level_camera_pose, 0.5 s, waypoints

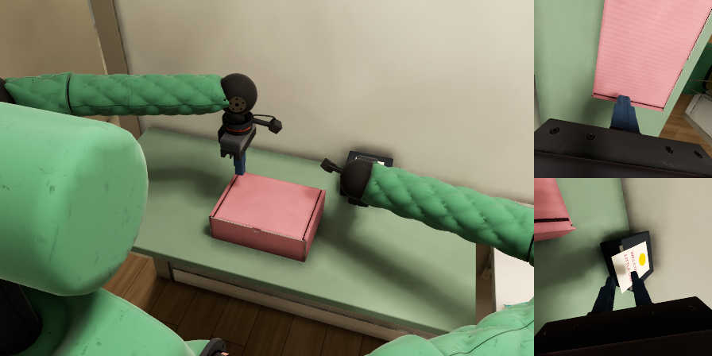R 240 792 889, 22 67 71, 20 -74 64, 28. L -65 747 889, 0 100 0, -31 0 -95, 0. Base. Camera 1689, 0 66 75, 100 0 0
R560698472522567571520426564028 L484687472500600500469500405000 B500500500

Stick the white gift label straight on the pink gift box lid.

R562700478522567571520426564028
